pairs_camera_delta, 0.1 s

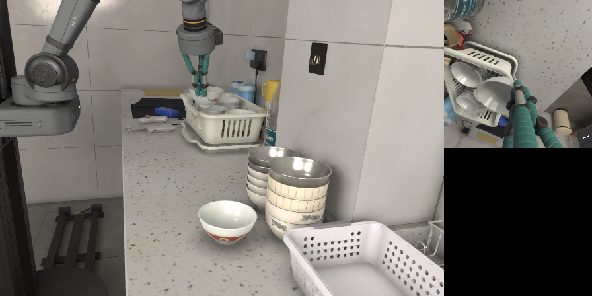R -63 -171 1066, 4 77 63, -22 63 -75, 7. Camera 394, 5 -95 -31

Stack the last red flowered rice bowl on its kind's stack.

position x=+10 y=-19 z=+50 rotation rx=+0.7 ry=-4.7 rz=-1.7 grip=-7
